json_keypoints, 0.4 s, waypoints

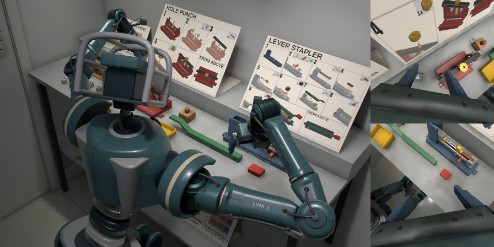R 318 -221 186, 26 33 -91, 80 -59 1, 105. L 544 495 171, 32 -32 -89, -71 -70 0, 66. Base. Camera -550 -722 966, 61 54 -58, 66 -75 1
{"right": {"points": [286.8, -260.6, 295.3, 267.6, -184.0, 185.4, 368.3, -258.3, 187.3]}, "left": {"points": [505.5, 533.8, 278.4, 512.7, 465.0, 171.2, 574.3, 525.6, 171.3]}, "base": [0.0, 0.0, 0.000]}

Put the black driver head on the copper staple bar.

{"right": {"points": [288.2, -261.3, 295.4, 267.6, -184.7, 185.8, 369.0, -258.0, 186.9]}, "left": {"points": [506.4, 533.9, 278.2, 512.8, 465.0, 171.1, 575.1, 524.8, 171.2]}, "base": [-1.6, 49.7, 0.000]}
